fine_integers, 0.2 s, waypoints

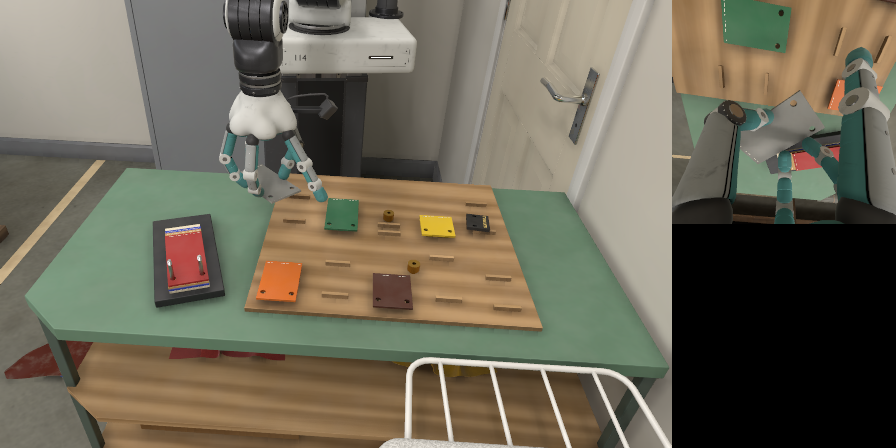R 590 -132 120, -1 1 -100, 57 -82 -1, 49, tips 0 -33 146, 100 -32 140, 18 27 146, -18 27 146, -90 -29 145. Base. Camera 1319 -119 540, -81 12 -57, 12 99 3
58984,-13208,11967,-29905,-9266,47,4946,0,-3315,14594,9968,-3243,14014,1799,2707,14566,-1820,2698,14589,-8993,-2928,14464,0,0,0

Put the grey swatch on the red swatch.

62693,-18253,11795,-30677,-6585,2,3484,0,-2732,14392,10029,-3257,13998,1661,2299,14440,-1638,2171,14422,-9021,-2941,14468,-3,-3,-1
